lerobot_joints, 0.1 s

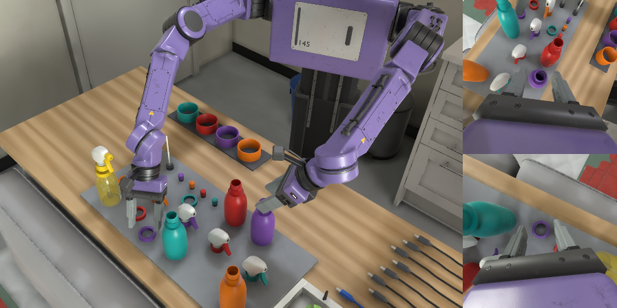R joints 98 22 39 47 121 45 -13, 738 -278 57, 41 9 -91, 22 -98 0, 55. L joints 111 -1 23 49 41 -71 105, 645 1 165, -3 -64 -77, -100 4 0, 52. Torso joints 806. Base. Camera 1347 180 945, -69 -27 -67, -36 93 0
{"right_j1.pos": 98.1, "right_j2.pos": 21.7, "right_j3.pos": 39.1, "right_j4.pos": 47.0, "right_j5.pos": 120.9, "right_j6.pos": 44.6, "right_j7.pos": -13.0, "right_grip.pos": 59, "left_j1.pos": 111.1, "left_j2.pos": -1.0, "left_j3.pos": 23.0, "left_j4.pos": 49.3, "left_j5.pos": 41.1, "left_j6.pos": -70.9, "left_j7.pos": 105.5, "left_grip.pos": 55, "t1.pos": 806.3, "forward.pos": 0.0, "left.pos": 0.0, "turn_left.pos": 0.0}

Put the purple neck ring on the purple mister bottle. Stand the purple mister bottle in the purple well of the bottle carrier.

{"right_j1.pos": 94.4, "right_j2.pos": 20.7, "right_j3.pos": 40.0, "right_j4.pos": 44.3, "right_j5.pos": 121.1, "right_j6.pos": 42.9, "right_j7.pos": -13.4, "right_grip.pos": 59, "left_j1.pos": 108.7, "left_j2.pos": -1.5, "left_j3.pos": 22.8, "left_j4.pos": 49.2, "left_j5.pos": 40.8, "left_j6.pos": -68.4, "left_j7.pos": 103.2, "left_grip.pos": 55, "t1.pos": 806.3, "forward.pos": 0.0, "left.pos": 0.0, "turn_left.pos": 0.0}
